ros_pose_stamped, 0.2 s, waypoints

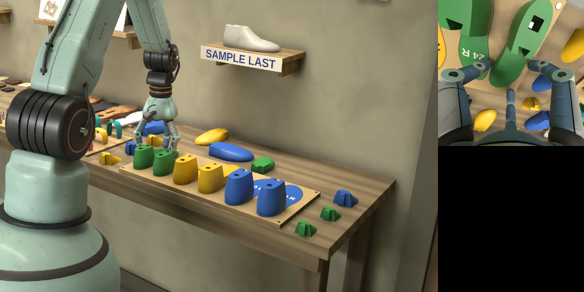R 409 136 40, -1 1 -100, 17 99 1, 72, tips 0 -48 147, 36 20 147, -37 21 147. Base. Camera -596 -747 552, 77 53 -35, 57 -82 3
pose: {position: {x: 0.4093, y: 0.1357, z: 0.0397}, orientation: {x: -0.084, y: -0.996, z: -0.007, w: 0.008}}
gripper: {position: 0.0718}
thumb: {thumb_x: 0.0000, thumb_y: -0.0478, thumb_z: 0.1466}
index: {index_x: 0.0364, index_y: 0.0199, index_z: 0.1469}
middle: {middle_x: -0.0370, middle_y: 0.0205, middle_z: 0.1472}
base: {forward: 0.0000, left: 0.0000, turn_left: 0.000}

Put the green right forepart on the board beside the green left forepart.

pose: {position: {x: 0.4109, y: 0.1319, z: 0.0657}, orientation: {x: -0.119, y: -0.993, z: -0.011, w: 0.006}}
gripper: {position: 0.0716}
thumb: {thumb_x: 0.0000, thumb_y: -0.0436, thumb_z: 0.1466}
index: {index_x: 0.0381, index_y: 0.0215, index_z: 0.1468}
middle: {middle_x: -0.0380, middle_y: 0.0220, middle_z: 0.1469}
base: {forward: 0.0001, left: 0.0000, turn_left: 0.000}
